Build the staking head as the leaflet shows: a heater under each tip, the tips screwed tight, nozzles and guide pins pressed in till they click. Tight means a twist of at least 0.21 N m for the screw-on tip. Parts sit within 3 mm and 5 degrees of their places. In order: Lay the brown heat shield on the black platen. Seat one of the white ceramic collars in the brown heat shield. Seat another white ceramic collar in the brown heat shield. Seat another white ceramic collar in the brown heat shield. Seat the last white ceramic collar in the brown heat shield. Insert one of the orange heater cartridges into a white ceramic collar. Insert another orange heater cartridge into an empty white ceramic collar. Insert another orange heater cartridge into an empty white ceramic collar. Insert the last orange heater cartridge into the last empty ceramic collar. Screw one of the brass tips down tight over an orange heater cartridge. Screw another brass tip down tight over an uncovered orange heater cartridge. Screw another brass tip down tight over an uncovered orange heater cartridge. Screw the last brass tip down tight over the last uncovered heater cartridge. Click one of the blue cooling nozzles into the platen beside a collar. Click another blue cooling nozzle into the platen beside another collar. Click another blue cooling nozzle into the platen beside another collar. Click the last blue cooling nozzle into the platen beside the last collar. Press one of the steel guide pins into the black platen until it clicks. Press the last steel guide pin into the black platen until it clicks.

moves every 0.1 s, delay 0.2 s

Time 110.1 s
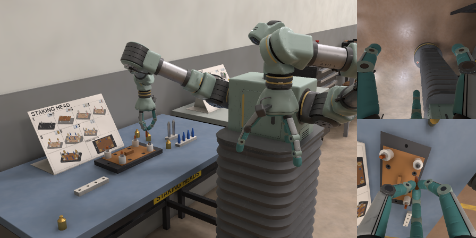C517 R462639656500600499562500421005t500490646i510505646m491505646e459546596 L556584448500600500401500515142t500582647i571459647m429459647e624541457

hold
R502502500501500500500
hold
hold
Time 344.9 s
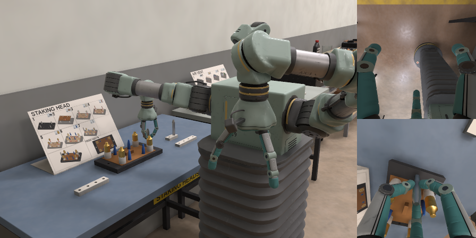C517 R460656673498600500563501422009t500488646i511507645m489506645e436575612 L537584424500600500401500515142t500582647i571459647m429459647e605540433

R501508500t500520489i478487485m523484483
R501501500500500500500i477487484m524486483
R501496500
R501495500
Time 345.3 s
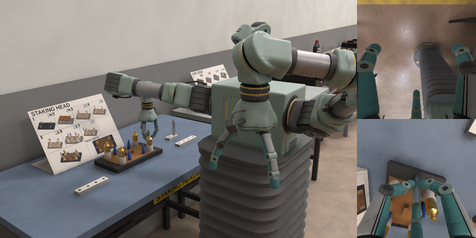C517 R460657673498600501562502422009t500488646i511507645m489506645e436576613 L537584424500600500401500515142t500582647i571459647m429459647e605540433

hold
hold
hold
R502497500t500514492i483490489m518489488
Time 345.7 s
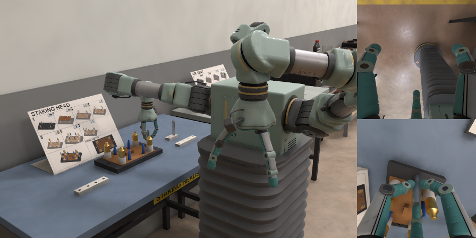C517 R460657673498600500562501422009t500488646i511507646m489506646e436575612 L537584425500600500401500515142t500582647i571459647m429459647e605540433

Rt500505498i494496497m506496497
Rt500499500i501500500m499500500
Rt500498500i502501500m498501500
Rt500497499i502502499m498502499
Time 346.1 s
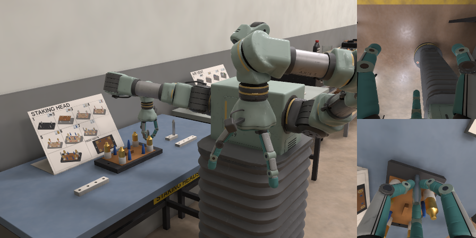C517 R460656673498600500563502422012t500487647i512508646m488507646e436575612 L537584424500600500401500515142t500582647i571459647m429459647e605540433

R501498500i502502499m498501499
Ri501501500
Rt500498500m498501500
R501497500t500495501i504501501m496502501
R501485500m496502501
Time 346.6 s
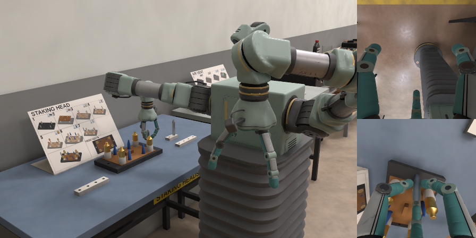C517 R460656673498600500562502422018t500484646i515509645m486508645e436575612 L537584424500600500401500515142t500582647i571459647m429459647e605540433

R502470500m497502501
R502457501t500498500
R505452504i501501500
R512458514
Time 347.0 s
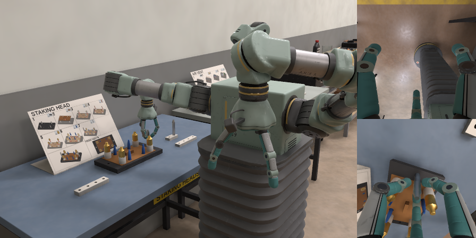C517 R460651673498600500563502422026t500479647i518510646m482511646e436573611 L537584425500600500401500515142t500582647i571459647m429459647e605540433

R522468527
R534481542
R542491553500500499500
R547497559
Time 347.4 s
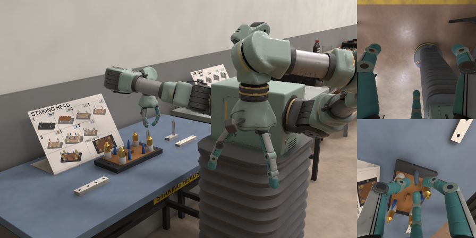C517 R464638679498600500562502422028t500478646i519511646m482511647e439571618 L537584424500600500401500515142t500582647i571459647m429459647e605540433

R548500561500500499500
R549500560
R548501559500500499500
R543502553
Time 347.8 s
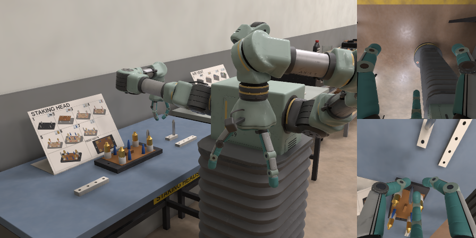C517 R475637696499600500563501422028t500478646i519511646m482511647e447577633 L537584425500600500401500515142t500582647i571459647m429459647e605540433

R536505544
R525511530
R514516517
R506514507
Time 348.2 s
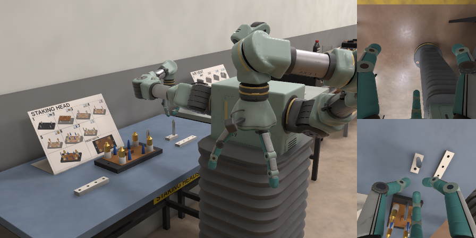C517 R489638714500600499563499422028t500478646i519511646m482511647e463589651 L537584425500600500401500515142t500582647i571459647m429459647e605541433

R502508502
hold
hold
hold
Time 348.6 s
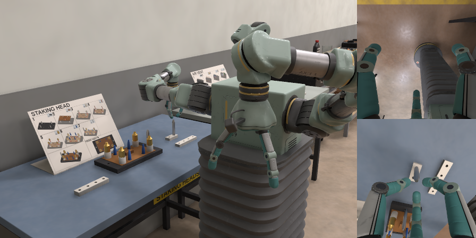C517 R492643719500600500563500422028t500478646i519511646m482511647e467592655 L537584424500600500401500515142t500582647i571459647m429459647e605541433

hold
hold
R502508500
R501518501
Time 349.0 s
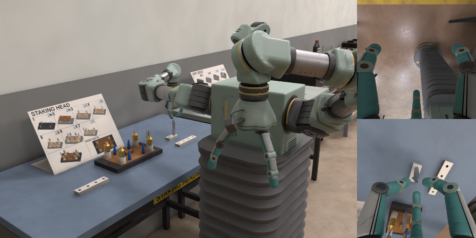C517 R492643719500600500562500422028t500478646i519511646m482511647e467592655 L537584425500600500401500515142t500582647i571459647m429459647e605541433

R501525501
R502526501
R502524500
R502522500
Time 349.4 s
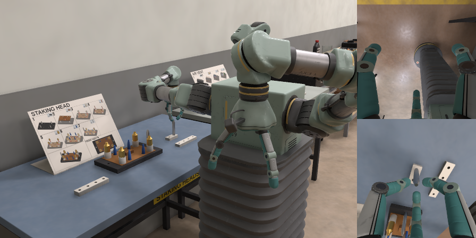C517 R492647719500600500563500422028t500478646i519511646m482511647e467593654 L537584424500600500401500515142t500582647i571459647m429459647e605541433

R501519500
R501516500
hold
R501504500
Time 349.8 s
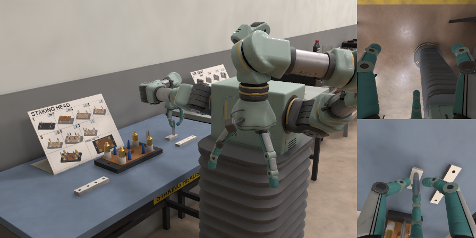C517 R492656719500600500563500422028t500478646i519511646m482511647e467595654 L537584425500600500401500515142t500582647i571459647m429459647e605541433

hold
Rt500504500i497498500m504498500
Rt500511500i491495500m504497500
Rt500508500m504497500
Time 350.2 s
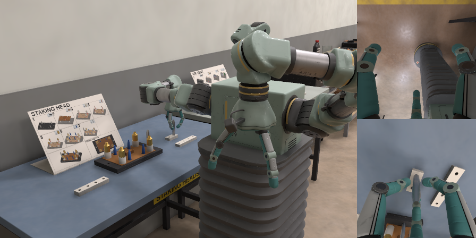C517 R492658719500600500562500422028t500478646i519511646m482511647e467596654 L537584425500600500401500515142t500582647i571459647m429459647e605541433

Rt500505500i496497500m505497500
Rt500499500i500499500m505497500
Rt500504498i495497497m504498497
Rt500512494i485492491m512493492
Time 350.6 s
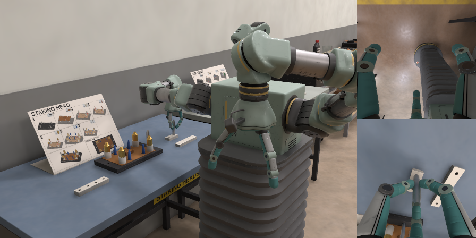C517 R492658719500600500563500422013t500486647i512507647m486508647e467596654 L537584424500600500401500515142t500582647i571459647m429459647e605541433

Rt500514493i482491490m514492491
Rt500513493i483491490m515492491
Rt500513493i484490490m515491491
hold
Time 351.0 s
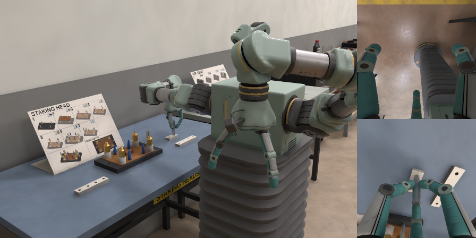C517 R492658719500600500563500422010t500488646i511507646m488507646e467596654 L537584425500600500401500515142t500582647i571459647m429459647e605541433

hold
R501482500
R499465498
R493447491500498500500
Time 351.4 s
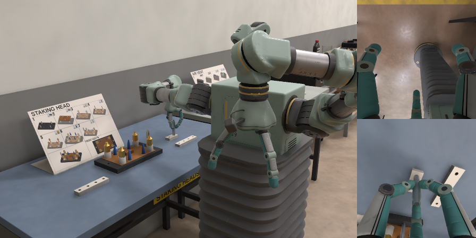C517 R492658719500600500563500422010t500488646i511507646m488507646e467596654 L537584425500600500401500515142t500582647i571459647m429459647e605541433

R486439481500497500500
R474440467500495500500t500515492i482488488m518490489
R465447456500494500500t500517491i479487486m520489487
R456459446500493500500t500518490i477486484m522487485
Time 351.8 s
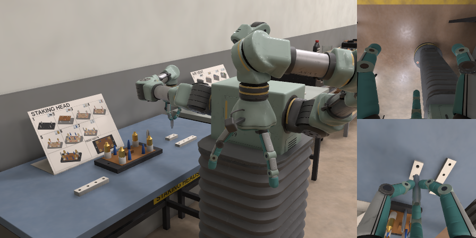C517 R489642715500600500564500423010t500488646i511507646m488507646e464591652 L537584425500600500401500515142t500582647i571459647m429459647e605541433

R452469440499493500500
R449479437499493500500i478486484m521488485
R449485436499493500500m521488486
R448490435499492499500e463474425
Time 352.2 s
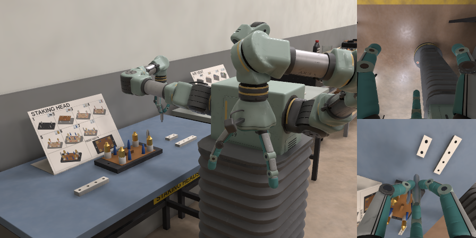C517 R475629698500600501570501428009t500488646i510506646m488507646e449579637 L537584424500600500401500515142t500582647i571459647m429459647e605541433

R448494435499492499500e469482426
R448497435499492499500e474489425
R448499435499493500500t500517490i479487485e479494424
R448501435499493500500e484498425
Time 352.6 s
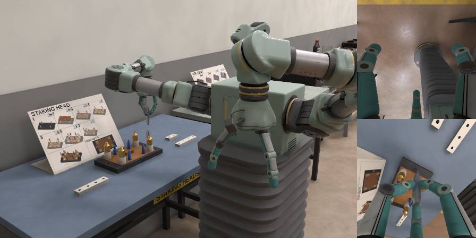C517 R456626673500600501576500436009t500488646i511506646m488507646e436569606 L537584424500600500401500515142t500582647i571459647m429459647e605540433

R448503435499493500500e488505425
R448506435499493500500
R449510436499493500500
R450517438499493500500
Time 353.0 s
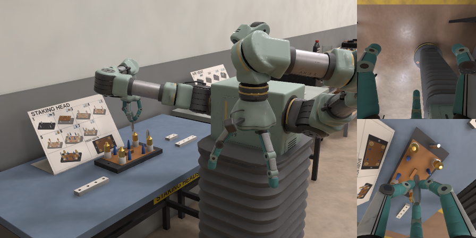C517 R439627651500600501581500442009t500488646i511506646m488507646e432569582 L537584424500600500401500515142t500582647i571459647m429459647e605540433

R452525440499493500500
R458538448500493501500
R467547458500494501500
R480549473
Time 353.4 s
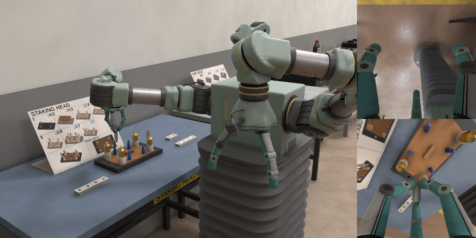C517 R425634632501600500585499448009t500488646i511506646m488507646e433574566 L537584424500600500401500515142t500582647i571459647m429459647e605540433

R491542486
R498527495
hold
hold
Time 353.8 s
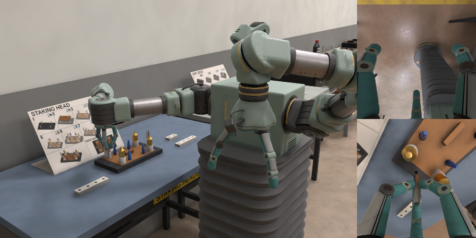C517 R419649623500600501587500451009t500488646i511506646m488507646e434588555 L537584424500600500401500515142t500582647i571459647m429459647e606540433

hold
hold
R501499501
R502501501
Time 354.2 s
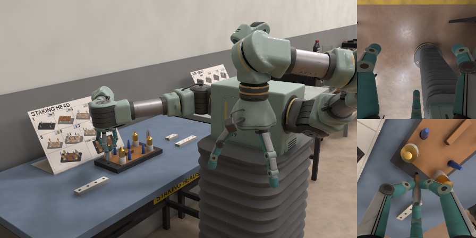C517 R419651623500600500587500451009t500488646i511506646m488507646e435591555 L537584424500600500401500515142t500582647i571459647m429459647e606540433

R502503502
R502504501e501510499
R502504501
R501504500
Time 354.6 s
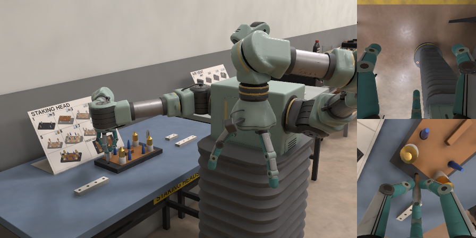C517 R419652623500600500587500451009t500488646i511506646m488507646e434592555 L537584424500600500401500515142t500582647i571459647m429459647e606540433

R501503500
hold
hold
Ri479486485
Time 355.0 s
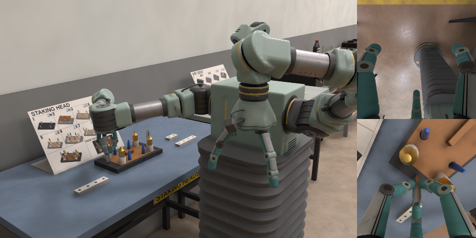C517 R419654623500600501587500452009t500488646i511506646m488507646e435594556 L537584424500600500401500515142t500582647i571459647m429459647e606540433

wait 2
R501504500
R502509500
R502512500
R501512500
R501511500t501518490i478485484
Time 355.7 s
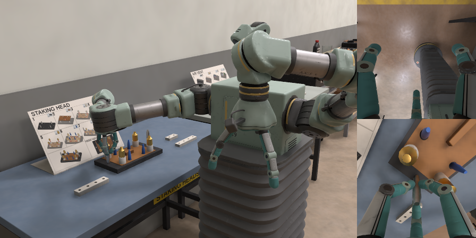C517 R419655623500600501587500451009t500488646i511506646m488507646e435595556 L537584424500600500401500515142t500582647i571459647m429459647e606540433

R500508500t501519489i477485483m522487485
R500501500499500499500i476486483m523487484
R501496500
R501496501
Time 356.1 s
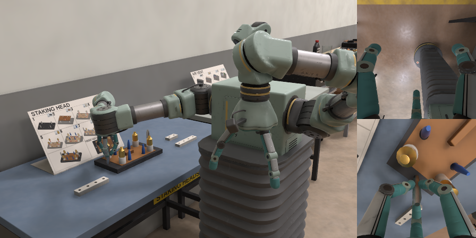C517 R419657623500600501587501451009t500488646i511506646m488507645e435597556 L537584424500600500401500515142t500582647i571459647m429459647e605540433

R501496501
hold
R502496500
hold
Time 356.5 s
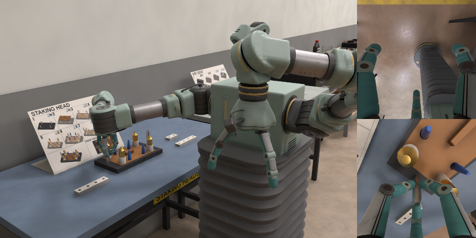C517 R419656623501600500587499451009t500488646i511506646m488507646e435596556 L537584425500600500401500515142t500582647i571459647m429459647e605540433

hold
R502497500t500510495i487492492m512493493
Rt500500499i499500500m501500500
Rt500499500i501501500m499501500
Rt500498500i502501500m498501500
Rt500497499i503502499m497502499
hold
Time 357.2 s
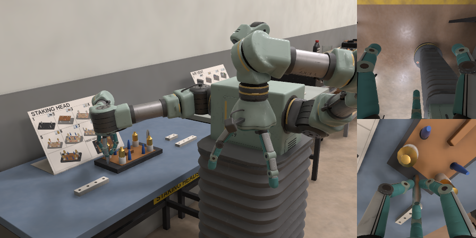C517 R419656623501600500587500451014t500486646i512507647m486508646e435596556 L537584424500600500401500515142t500582647i571459647m429459647e606540433

Rt500498500m499501500
Rt500498501i502501501
R501490500t500495501i504502501m497502501
R501476500
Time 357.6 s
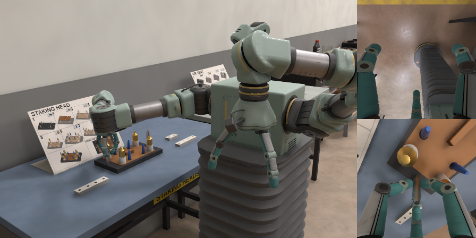C517 R419656623501600500587499451020t500483646i515509646m484509646e435595556 L537584424500600500401500515142t500582647i571459647m429459647e606540433

R502461499
R504450498
R512447491t500494500i506503500m494503500
R525449480t500494500
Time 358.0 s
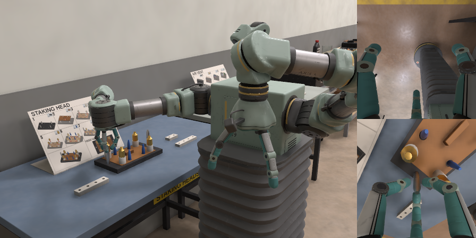C517 R419646623500600500587500451027t500478646i518511647m481511646e434587555 L537584424500600500401500515142t500582647i571459647m429459647e606540433

R538455468
R547462460
R547469460500499500500i501501500
R540477466
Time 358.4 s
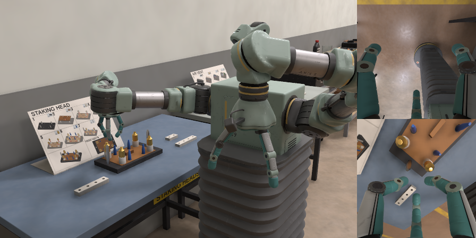C517 R427632617500600500587500451039t500473646i524513647m476514646e437576550 L537584425500600500401500515142t500582647i571459647m429459647e606540433

R528485477
R516492488
hold
hold
